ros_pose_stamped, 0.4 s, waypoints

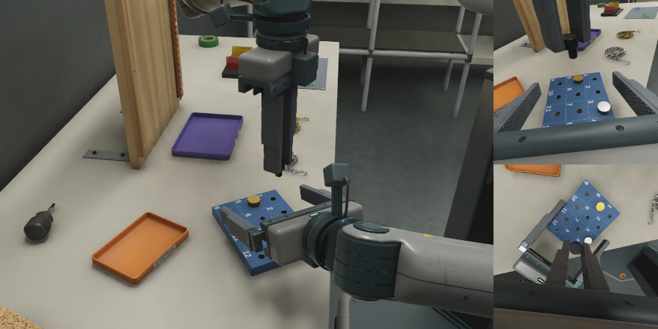R 508 -83 152, 4 4 -100, -93 -36 -5, 20. L 507 -107 56, -18 -92 -35, -98 19 0, 128. Camera 892 385 535, -48 -69 -54, -81 58 -1
right_pose: {position: {x: 0.5079, y: -0.0828, z: 0.1522}, orientation: {x: -0.825, y: 0.564, z: -0.002, w: 0.028}}
right_gripper: {position: 0.0203}
left_pose: {position: {x: 0.5068, y: -0.1065, z: 0.0564}, orientation: {x: 0.522, y: -0.635, z: 0.364, w: 0.438}}
left_gripper: {position: 0.1278}

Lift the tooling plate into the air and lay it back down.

right_pose: {position: {x: 0.5070, y: -0.0840, z: 0.1514}, orientation: {x: -0.823, y: 0.568, z: 0.003, w: 0.010}}
right_gripper: {position: 0.0000}
left_pose: {position: {x: 0.5121, y: -0.1003, z: 0.0468}, orientation: {x: 0.521, y: -0.636, z: 0.363, w: 0.439}}
